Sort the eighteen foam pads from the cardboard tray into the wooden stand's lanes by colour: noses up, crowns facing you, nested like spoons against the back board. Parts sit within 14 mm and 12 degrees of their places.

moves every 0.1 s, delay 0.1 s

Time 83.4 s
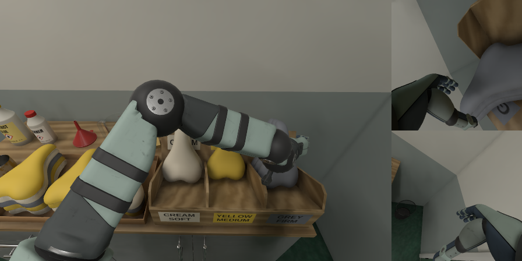C541 R633553279500600500574500567081t513490603i518589604m503590605r489590602e550507235 L568602352502552585400498503071t513502604i517419605m503419605r489418602e481540312 E523541

L442497507490500500500e442493511
L443498506491500500500e441496507
L444497504491500500500e441500503
L443496504491499501500e440503499
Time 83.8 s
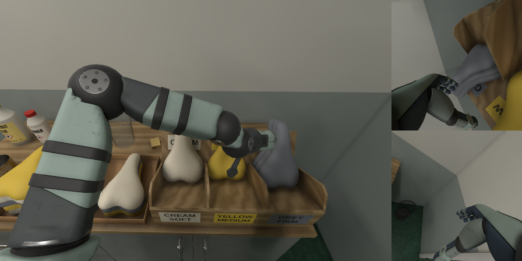C541 R633553279500600500574500568081t513490603i518589604m503590605r489590602e552507234 L545602353501564577400498503071t513503604i517419605m503419605r489418602e457537316 E523541

L443497505491499501500
L444497506491500500500
L444498507491500500500
L444498506492500500500
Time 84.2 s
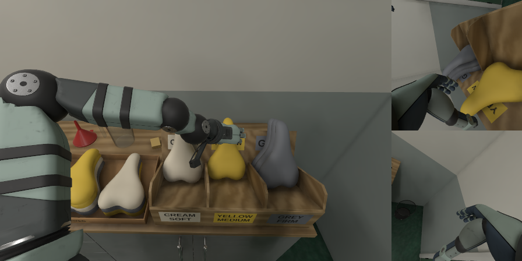C541 R633552279500600500574500567081t513490603i518589604m503590605r489590602e551507235 L521601355501573568400499503071t513503604i517419605m503419605r489418602e431539314 E523541

L444498505492499500500
L444498505491499501500e456523482
L445498505491500501500
L445499506491500501500
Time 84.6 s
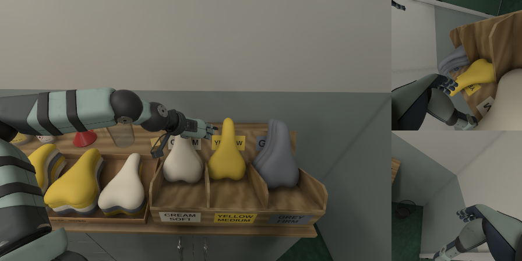C541 R633552280500600500574500568081t513490603i518589604m503590605r489590602e552507235 L497600358501581558400499503071t513503604i517419605m503419605r489418602e410548306 E523541

L444500506492499501500
L445500506492499500500
L445500506491499500500
L444500505491499501500
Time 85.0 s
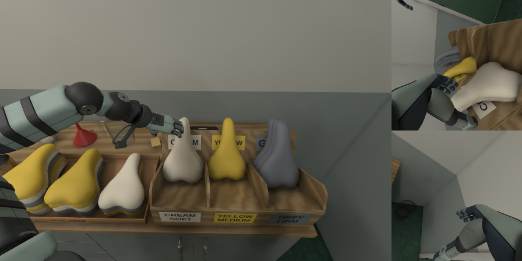C541 R633552280500600500574500567081t513490603i518589604m503590605r489590602e552507235 L473601360501588548400500503071t513503604i517419605m503419605r489418602e396558297 E523541

L445501505492500501500
L445502506492500501500
L445503506491499501500
L445503506491499502500
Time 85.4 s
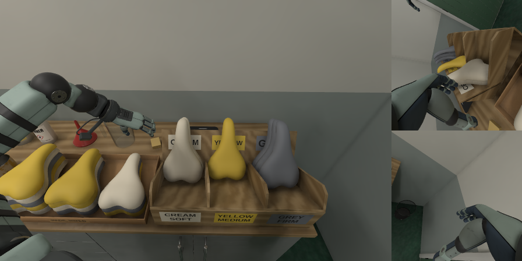C541 R633552280500600500574500567081t513490603i518589604m503590605r489590602e552507235 L450602362502593536400501503071t513503604i517419605m503419605r489418602e392564293 E523541

L445505505492500502500
L446507505492500502500
L446509506491500501500e523470516
L446511506492499501500e532468523
